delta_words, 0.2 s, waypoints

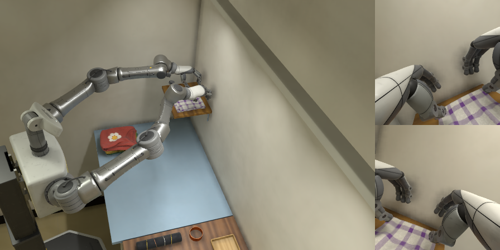R 164 1222 1544, 29 85 45, 87 -43 25, 45, tips 14 20 134, 25 81 135, 7 82 135, -11 82 131. L 129 1223 1653, 47 87 -11, -85 42 -31, 45, tips 14 -20 134, 25 -81 135, 6 -81 135, -11 -82 132. Base. Camera 2435, 5 68 73, 100 -7 0

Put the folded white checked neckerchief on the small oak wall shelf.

R left 16 up 27 near 12 cw 1 tipright 2 open 10t499495500i500504500m500504500r500504500 L left 16 up 28 near 11 tipaway 1 tipright 2 open 9t499503500i500496500m500496500r500496500 B500501500
